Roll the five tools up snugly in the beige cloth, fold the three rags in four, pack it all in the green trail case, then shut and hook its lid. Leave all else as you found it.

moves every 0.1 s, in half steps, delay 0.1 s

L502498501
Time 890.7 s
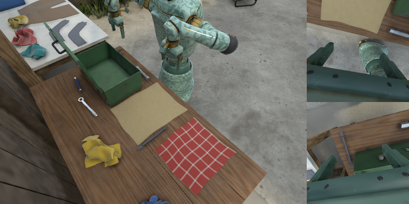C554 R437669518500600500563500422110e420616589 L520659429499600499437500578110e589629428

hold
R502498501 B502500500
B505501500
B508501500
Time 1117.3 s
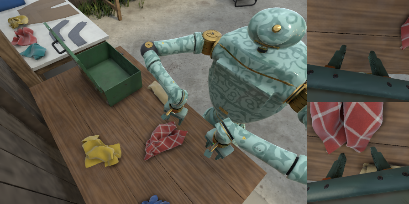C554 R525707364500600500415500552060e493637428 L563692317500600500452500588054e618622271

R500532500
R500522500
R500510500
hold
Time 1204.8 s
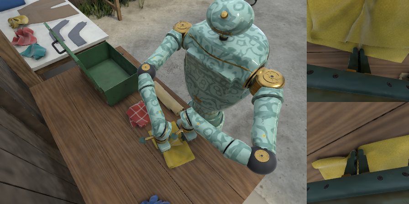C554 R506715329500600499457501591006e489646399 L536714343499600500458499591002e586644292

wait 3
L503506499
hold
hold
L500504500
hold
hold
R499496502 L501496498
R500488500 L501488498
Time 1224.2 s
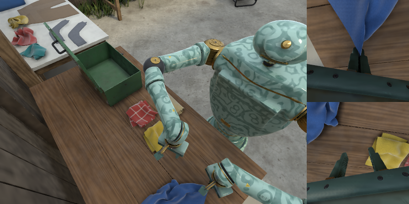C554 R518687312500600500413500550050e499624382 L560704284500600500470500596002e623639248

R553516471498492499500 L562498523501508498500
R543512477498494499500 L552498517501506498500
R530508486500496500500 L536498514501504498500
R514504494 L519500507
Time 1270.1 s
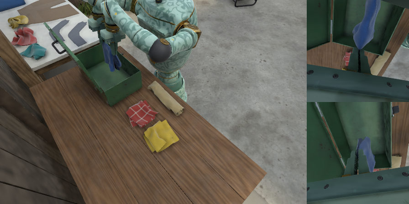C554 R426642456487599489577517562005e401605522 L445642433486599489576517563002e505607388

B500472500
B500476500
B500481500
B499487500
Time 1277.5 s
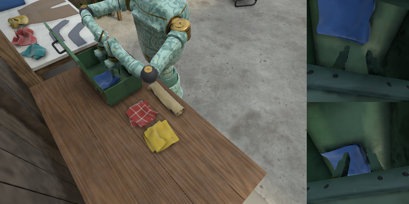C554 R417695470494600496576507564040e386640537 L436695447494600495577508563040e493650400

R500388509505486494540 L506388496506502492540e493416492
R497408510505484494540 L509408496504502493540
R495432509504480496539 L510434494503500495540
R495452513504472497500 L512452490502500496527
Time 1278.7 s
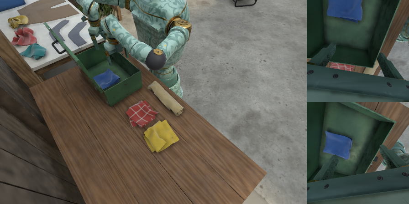C554 R416662482499600500524500597100e385615546 L448662441499600500579501561100e500622393

R505490525500466500500 L524490497
R508492520501464498500 L521492499
R509494513500464500500 L516496504501502498500
R511498510502464501500 L512498506
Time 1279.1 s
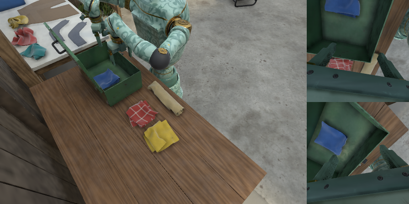C554 R417660486500600500497500600100e385613551 L453660441499600499579501561100e505620392

R511500510502466501500 L510498507
R512500508500466500500 L510498507e501506498
R512498508500464500500 L510500507
R512498508500464500500 L509500509
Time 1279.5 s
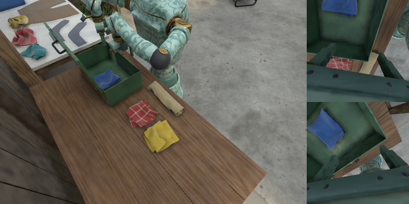C554 R419660488499600500471500596100e385612552 L455660442500600500580500561100e505620391

R512500508500464500500 L509498509
R512500506500464500500 L509498509
R512498506500464500500 L510500507
R513498505500464500500 L508500506
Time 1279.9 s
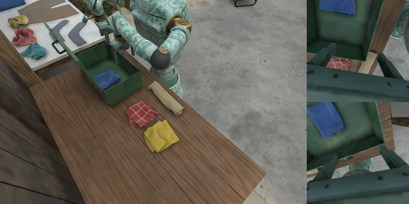C554 R421660490499600500446499584100e385611552 L457660444500600500580500561100e505620392

R513500505501466498500 L507500508
R513500505501466498500 L507498508
R513498505500464500500 L507498508
R514498503500464500500 L507498508
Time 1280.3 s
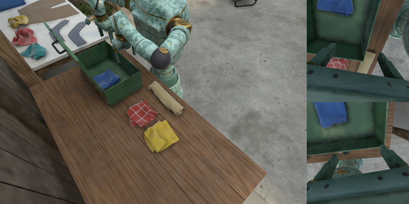C554 R424660491500600500426500567100e386610552 L458660445500600500580500561100e505619392

R515500501500464500500 L506500510
R516500499500464500500 L506500510
R516498499500466500500 L506500510
R519498498500466500500 L506498510500502500500
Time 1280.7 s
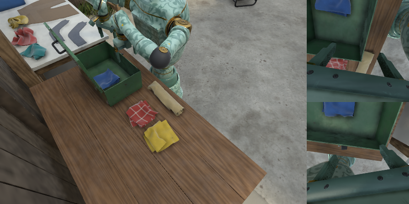C554 R427660491500600500410499545100e386609550 L459660447500600500580500561100e505619392

R520500497500464500500 L506498510
R518500496500466500500 L504498509
R516500495500472500500 L503500508
R516498495500478500500 L503500508
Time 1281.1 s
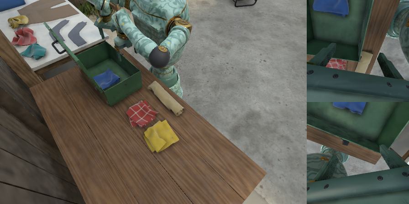C554 R431660490499600500402499521100e387608548 L460660449500600500580500560100e504618392

R513498497498482499500
hold
R502500501500498500500 L501498503
hold
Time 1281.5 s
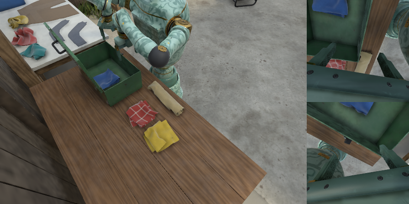C554 R433660489500600500401500510100e387607546 L461660450500600500580500560100e504618393

hold
hold
B499503500
B498510500
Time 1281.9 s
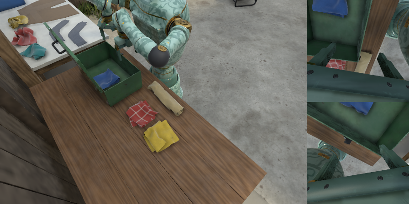C554 R433660489499600500401499510100e387607546 L461660450500600500580500560100e504617393

B497518500
B495525500
B494532500
B493538500
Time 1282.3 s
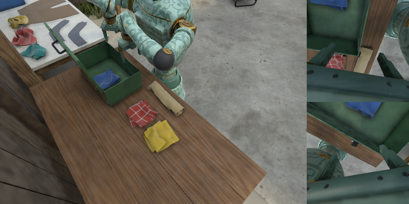C554 R439660483500600500401500510100e393607541 L467660444500600500580500560100e509617388

L503500499 B492543500
B491548500
B490552500
B490554500
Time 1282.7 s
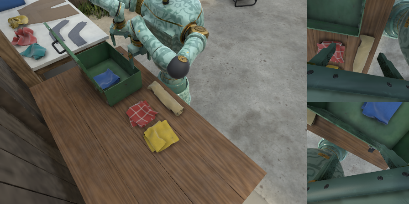C554 R454660470500600500401500510100e406607529 L482660431500600500580500560100e523618376

B490556501
B489557501
B489556500
B490555500
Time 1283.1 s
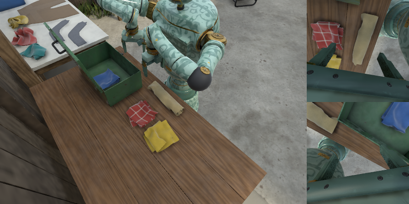C554 R472660454499600500401499510100e425607513 L501660415500600500580500560100e541618360

B491552500
B491548500
B492544500
B493539500
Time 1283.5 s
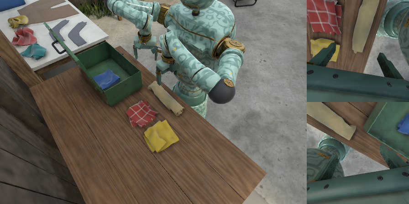C554 R489660439499600500401499510100e442607498 L517660400500600500580500560100e558618345

B494533500
B495526500
B496518500
B498511500
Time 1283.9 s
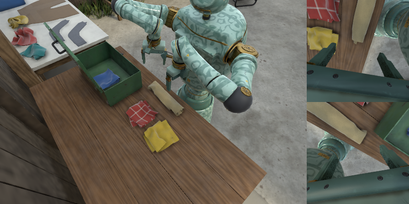C554 R499660431499600500401499510100e453607488 L527660391500600500580500560100e570618335

hold
hold
hold
hold
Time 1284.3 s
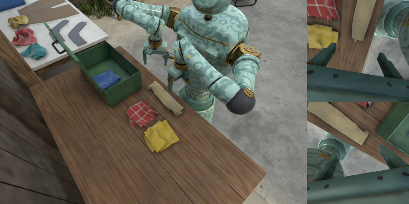C554 R500660430499600500401499510100e455607486 L528660390500600500580500560100e572618333

hold
hold
hold
R503510499500492500500 L502512501
R504520497500482500500 L502528501
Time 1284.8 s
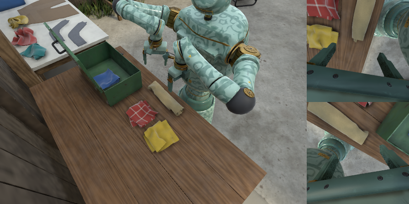C554 R500660430499600500401499510100e455607486 L528660390500600500580500560100e572618333

R506532496500472500500 L502542501
R506542496500466500500 L500550500
R504546497500464500500 L502554501
R503548499500464500500 L502556501
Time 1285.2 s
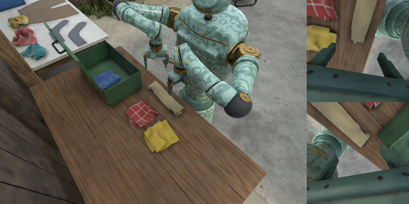C554 R501667429499600500400499491100e454610484 L528669390500600500580500560100e571624333

R503550499498464499500 L502556501e501552498
R504554500498466499500 L502554501e503554499
R502556501500468500500 L502554501
R501558503500470500500 L503554499500502500500
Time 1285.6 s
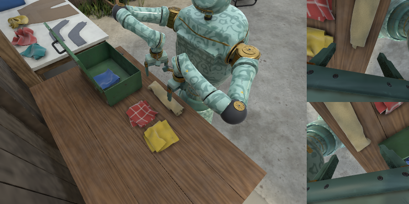C554 R502678429500600500406500466100e453616482 L528681390500600500580500560100e571635332

R499562506500472500500 L503554499
R496562507500474500500 L502552501
R497552505500480500500 L502540501
R498536504500486500500 L502528501
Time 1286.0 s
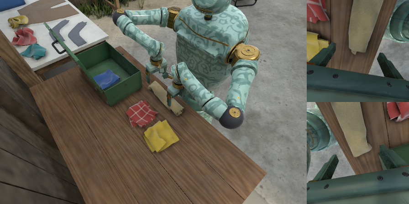C554 R501691429500600500416500446100e452622481 L529693390501600500580499559100e572644333

R501516503499492502500 L502514501
R501504503
hold
hold
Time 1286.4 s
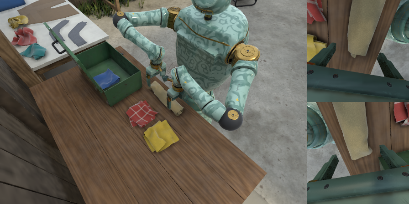C554 R501696430500600500420500440100e452625481 L529697390500600500580500560100e573647333

R500510500 L500508500
R500522500 L500520500
R502532501 L500530500e506532505
R502536501 L500536500
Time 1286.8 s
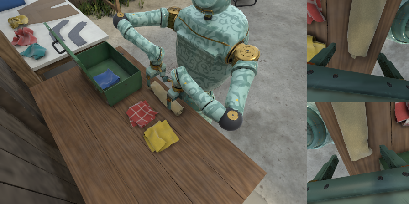C554 R501699430500600500420500440100e452626481 L529699390500600500580500559100e574649333

R503538499499500497500 L502538501
R500540500 L502538501
R499540502 L502538501499500502500
R502538501 L502536501
